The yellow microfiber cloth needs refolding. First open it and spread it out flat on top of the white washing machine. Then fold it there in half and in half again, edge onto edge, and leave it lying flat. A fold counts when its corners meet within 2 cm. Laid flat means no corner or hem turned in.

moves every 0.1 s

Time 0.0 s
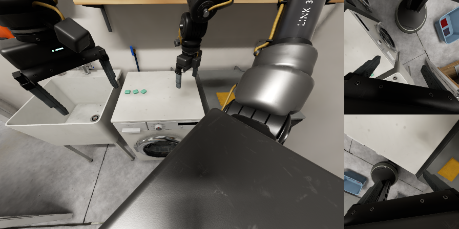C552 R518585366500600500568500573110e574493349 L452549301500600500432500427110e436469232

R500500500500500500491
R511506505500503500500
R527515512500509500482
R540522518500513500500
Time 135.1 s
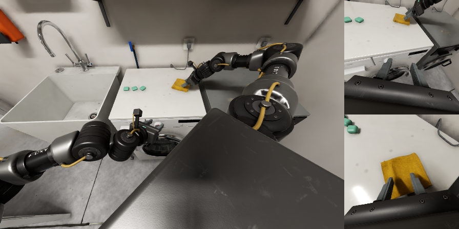C552 R523630423452578541549485586045e601554355 L482615326535558574591500458050e394574260

R510501505491500481509
R511500505491500481500e473494520
R511500504491500481510e468491521 Le500500500
R511500504490499481500
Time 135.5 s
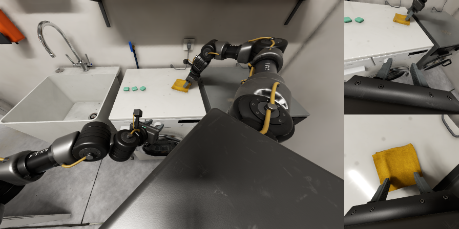C552 R527631424474592530545484588064e590552362 L482615326535558574591500458050e394574260

R511499505491500480510
R511500504491500480500
R510500504492500482500
R507502503495500488500
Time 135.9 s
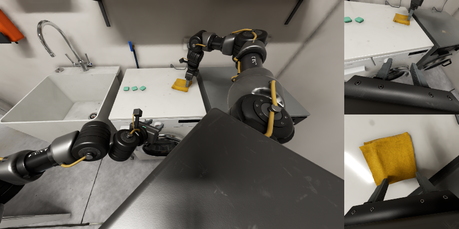C552 R532631426498598518540484590074e575548370 L482615326535558574591500458050e394574260

R503506501
R502509499
R501509499
R500509500
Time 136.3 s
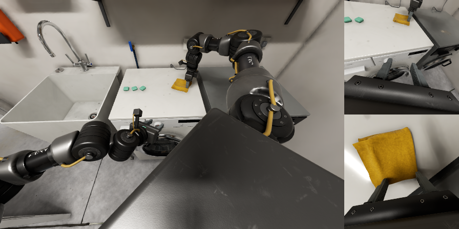C552 R532634426500598518540484590074e571549371 L482615326535558574591500458050e394574260

R499509500
R499507500498500501500
R500504500495500502503
R500504501493500503500
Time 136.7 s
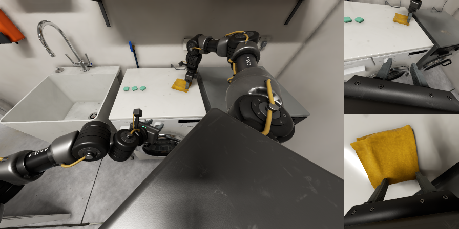C552 R532636427498599513540488591074e570550372 L482615326535558574591500458050e394574260

R500505501493500503500
R501504501493500503500
R501504501494500503500
R500503501496500502500
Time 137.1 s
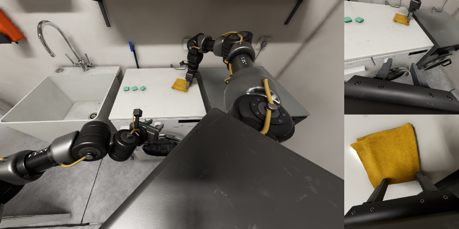C552 R532638427494600504541499591077e565551373 L482615326535558574591500458050e394574260

R500501501499500500500
R500496501504500498500
R500489500508500498500
R499483498508500503500
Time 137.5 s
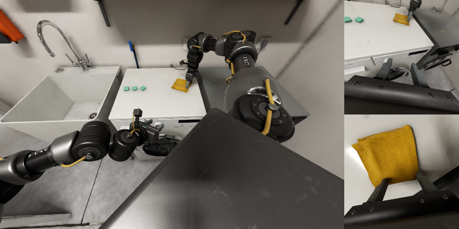C552 R532635427495599509540493591077e568550373 L482615326535558574591500458050e394574259

R498479496506500509500
R498477494505499512500
R498478494504499512500
R499486496502499508500
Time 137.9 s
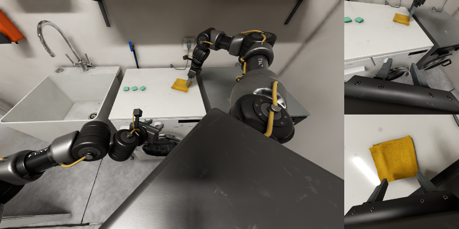C552 R531626425480597516541494591077e581549367 L482615326535558574591500458050e394574260

hold
hold
hold
R500500500
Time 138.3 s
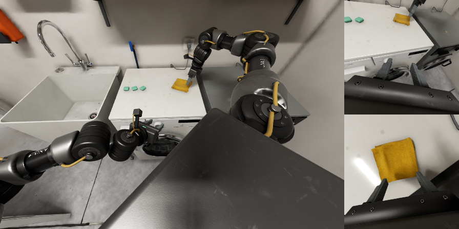C552 R531626425479596516540494591077e583549366 L482615326535558574591500458050e394574259

hold
R500501499500500499504
R502505498500496494500
R505510497499492488506
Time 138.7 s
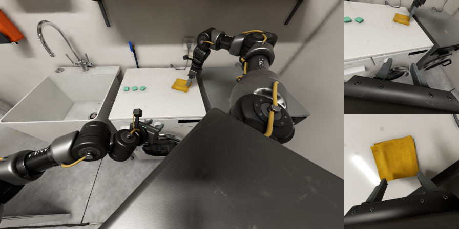C552 R532627424483597515537492593083e582549367 L482615326535558574591500458050e394574260

R506512496499489485500
R506512495499489485503
R506511496499489485500
R506511496499490486500
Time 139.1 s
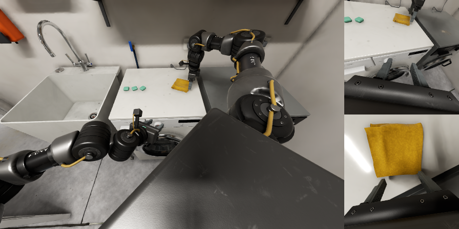C552 R534632423502599512520488597086e573549371 L482615326535558574591500458050e394574260

R503510498499493491500e485497505
R501508499
R499506500
R499506500
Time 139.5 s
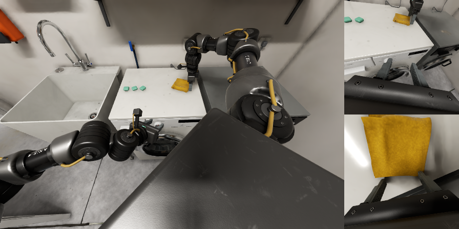C552 R535636422507599511515488598086e569548372 L482615326535558574591500458050e394574260

R498505501498501500500
R497503501497503500500
R497502501497504501500
R498501501497504501500
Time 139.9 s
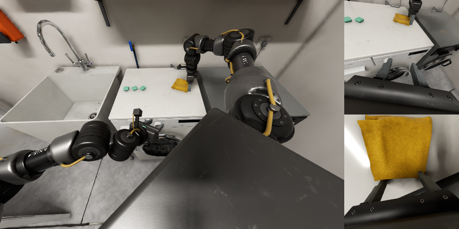C552 R534637423506600507519491598086e566549373 L482615326535558574591500458050e395574260

R499502500497503501497
R499503500497501500496
R500504500498500500500
R499503500498500500505
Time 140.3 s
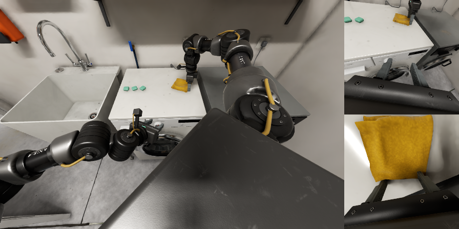C552 R534638423506600503521495598082e563549374 L482615326535558574591500458050e394574260

R500503500
R500503499500501500505
hold
R500503499
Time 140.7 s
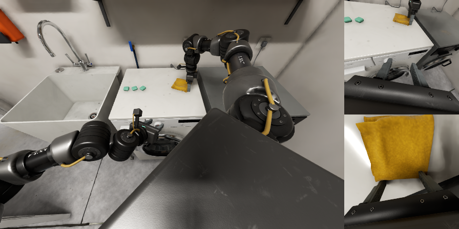C552 R533638423506600503522496598089e562550374 L482615326535558574591500458050e394574260

R500503499
R500503498500500500504
R499503498
R500503499500501500503
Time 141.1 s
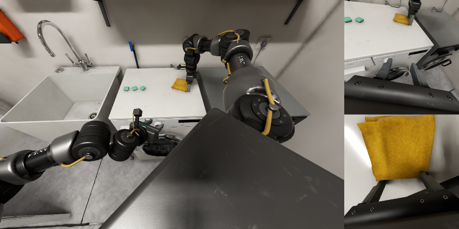C552 R533638422505600502522497598095e563550374 L482615326535558574591500458050e394574260

R500502499
R500502499
hold
R500502499
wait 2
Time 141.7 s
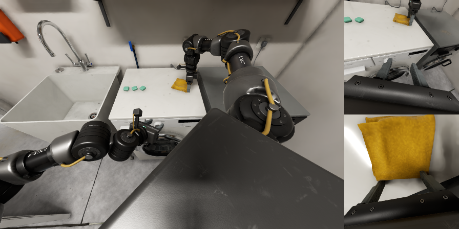C552 R533638422505600502523497597095e563550374 L482615326535558574591500458050e394574260

hold
R501499500501500499500
R501496499502500499500
R503493499504499499500
R504490497505499500500
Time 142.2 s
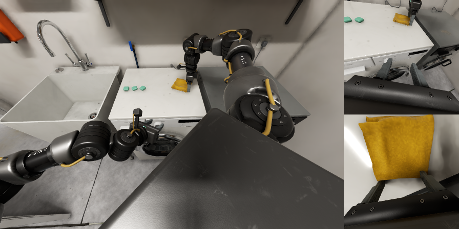C552 R534637421506600505522494597096e565549373 L482615326535558574591500458050e394574260

R501486496504502507500
R496484495503506514500
R494482495503508518500
R493482495503507518500
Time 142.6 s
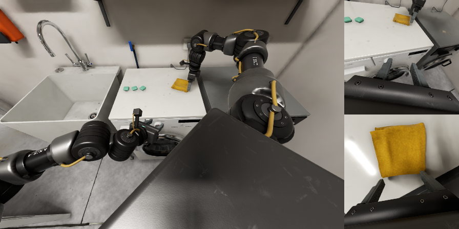C552 R533630420491599511529492595096e578548369 L482615326535558574591500458050e394574260

R489485494504506518500
R485488494505506519500
R484490494506506519500
R486490494505505518500
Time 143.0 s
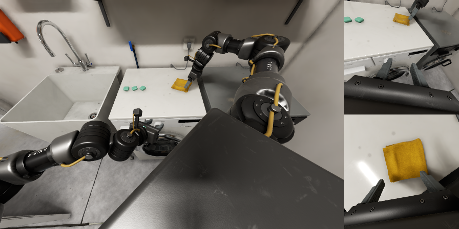C552 R527625418468593519539495592096e592551361 L482615326535558574591500458050e394574260

R490493496504503512500
hold
hold
hold
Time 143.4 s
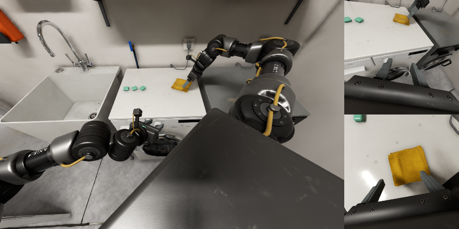C552 R525623417459588524542496590096e597552358 L482615326535558574591500458050e394574260

hold
hold
R488502500503505505494
R475504500506509509489
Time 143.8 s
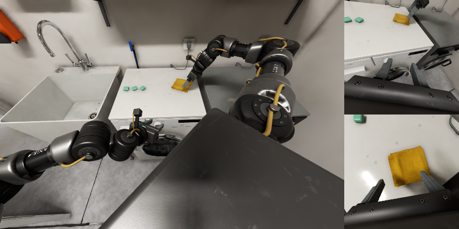C552 R523624417458587526545495589096e597552358 L482615326535558574591500458050e394574260

R469504499507511511500
R469503499507511512495
R470503499508511512500
R470503499508511512495
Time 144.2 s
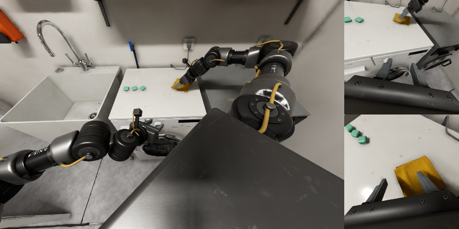C552 R511625417450576541559495581080e597553358 L482615326535558574591500458050e394574260

R470503499508511512500
R470503499507511513495e486503510
R470503499507511513500
R472502499508511512500
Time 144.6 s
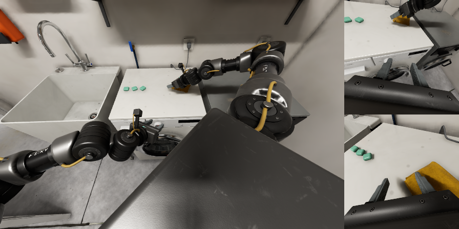C552 R498627417446562557572498570070e591555362 L482615326535558574591500458050e394575260

R481504499507508508500
R489503500506504506500
R495503500505502505500
R496502499504502504500
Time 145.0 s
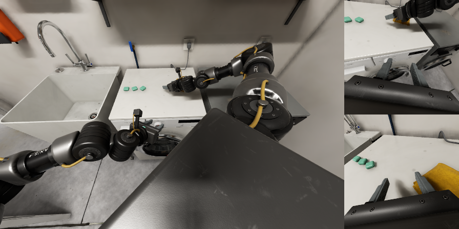C552 R493629417445551566577500564070e586558364 L482615326535558574591500458050e394575259

R497501500503502502500
hold
hold
hold
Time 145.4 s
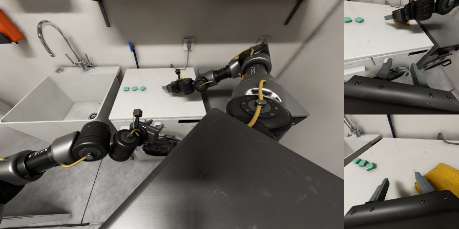C552 R492629417446548569578500562070e585560365 L482615326535558574591500458050e394575259

hold
R506500499500499500500
R512500498500498500500
R516500497500497500500
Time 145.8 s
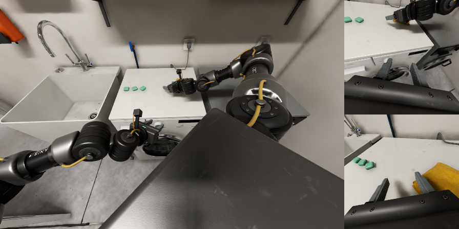C552 R494629416445548568578500563070e587559364 L482615326535558574591500458050e394575259

R516499497500497500500
R515500497500497500500
R514500498
R509500499500499500500
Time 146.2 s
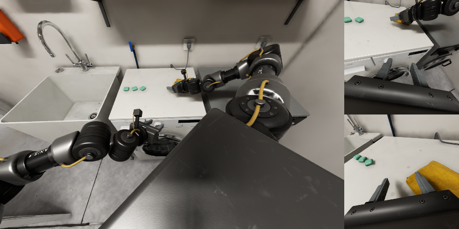C552 R501629416442548566575500566070e593558360 L482615326535558574591500458050e394575259

hold
hold
hold
hold
R505482496495499496505
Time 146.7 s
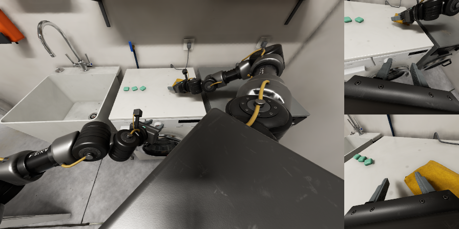C552 R502629415442549565575500566070e594558360 L482615326535558574591500458050e394575259

R512465492491498492508
R519461491490498491500
R521472490492498492500
R520478492493499493500
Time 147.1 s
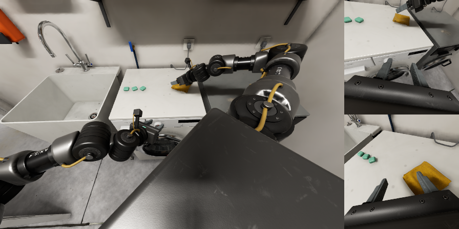C552 R508615412447563557573500569078e602553354 L482615326535558574591500458050e394575260

R521480492493499493500
R531480488492499492500
R544480483490498490503e519503480
R551481481489498489500
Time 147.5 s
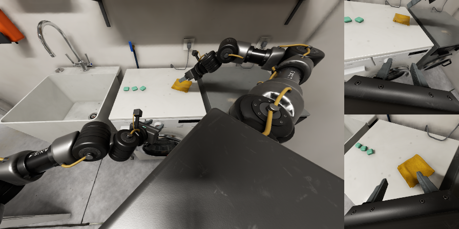C552 R523607406453575547571500570078e609553347 L482615326535558574591500458050e394575260

R553481480489498488500
R553482481489498488500
R550482481489498488500e510493490
R534488487492498492500e506491494
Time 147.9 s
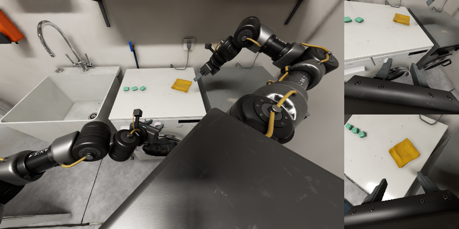C552 R543600398465587534569499573081e614553341 L482615326535558574591500458050e394575259

R515494494
R503499499
hold
hold
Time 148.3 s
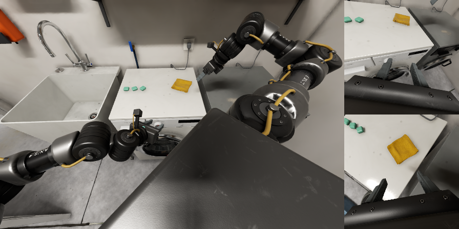C552 R545600398466588532568500573081e615551340 L482615326535558574591500458050e394575259

hold
hold
hold
hold
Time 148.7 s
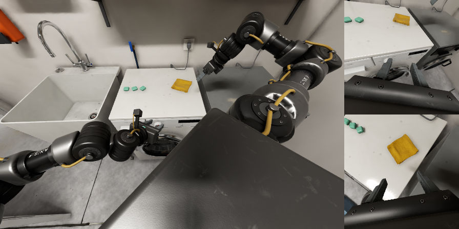C552 R545600398466588532568500573081e615551340 L482615326535558574591500458050e394575260

hold
hold
hold
hold
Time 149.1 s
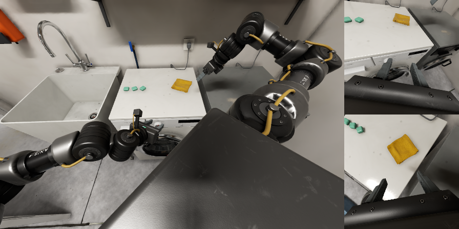C552 R545600398466588532568500573081e615551340 L482615326535558574591500458050e394575260

done
